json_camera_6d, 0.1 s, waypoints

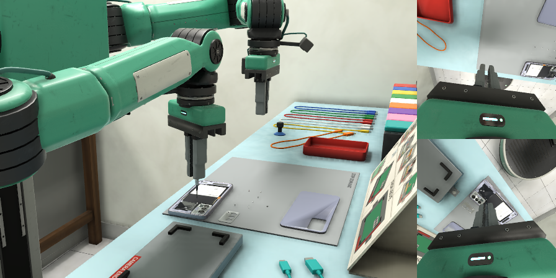R -22 56 813, 0 97 26, -58 -21 79, 8. L 120 -68 1036, 0 96 27, -40 24 -89, 8. Base. Camera 337, 0 -97 -26
{"right": {"position": [-0.022, 0.056, 0.813], "rotation": [-0.814, 0.150, -0.562, -0.581, -0.213, 0.785], "gripper": 0.008}, "left": {"position": [0.120, -0.068, 1.036], "rotation": [0.919, 0.105, -0.381, -0.395, 0.244, -0.885], "gripper": 0.008}, "base": [0.000, 0.000, 0.000]}

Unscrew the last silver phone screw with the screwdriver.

{"right": {"position": [-0.022, 0.055, 0.812], "rotation": [-0.876, 0.124, -0.466, -0.482, -0.231, 0.845], "gripper": 0.000}, "left": {"position": [0.120, -0.068, 1.036], "rotation": [0.919, 0.104, -0.381, -0.395, 0.244, -0.886], "gripper": 0.009}, "base": [0.000, 0.000, 0.000]}
